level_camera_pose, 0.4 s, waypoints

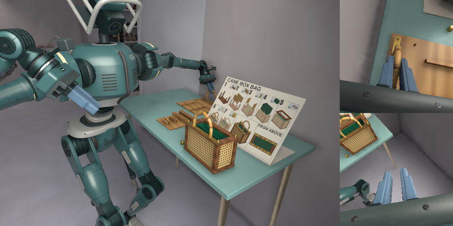R -186 203 497, 70 71 7, 12 -1 -99, 17. L 303 445 1417, 34 73 -59, -86 0 -50, 12. Base. Camera 1321, 1 40 92, 100 -2 0
R454551374570571507512499401017 L576611604534573441414500450012 B500500500

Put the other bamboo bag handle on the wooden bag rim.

R453551374 L574577587534573441414500450000
